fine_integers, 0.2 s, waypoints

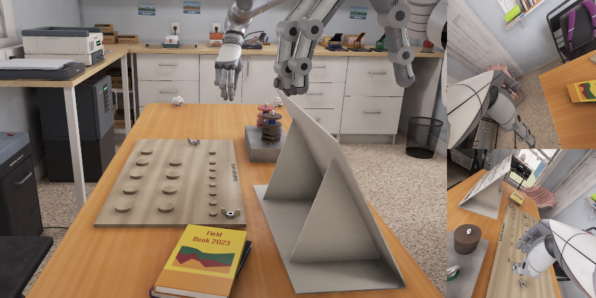R 491 -543 187, 0 1 -100, 57 82 0, 30, tips 15 26 134, 25 73 135, 7 73 136, -11 44 71. L 639 283 388, 0 0 -100, -100 0 0, 104, tips 9 10 133, 25 -112 135, 6 -113 135, -11 -113 131. Base. Camera 863 626 453, -27 -90 -34, -96 28 2
49091,-54319,18698,-9400,-29943,-95,3049,1458,2641,13431,2545,7319,13543,685,7301,13563,-1073,4374,7124,63865,28324,38818,22213,-22206,-36,10370,876,999,13307,2487,-11245,13485,649,-11258,13531,-1133,-11328,13127,0,0,0

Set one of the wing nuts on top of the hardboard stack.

53081,-57403,16108,-9450,-29986,30,2324,1454,2967,13377,2546,7102,13543,687,7073,13512,-1075,4374,7134,63819,28355,38835,22215,-22204,-41,10370,876,999,13307,2487,-11245,13485,649,-11258,13531,-1133,-11328,13127,-1,1,0
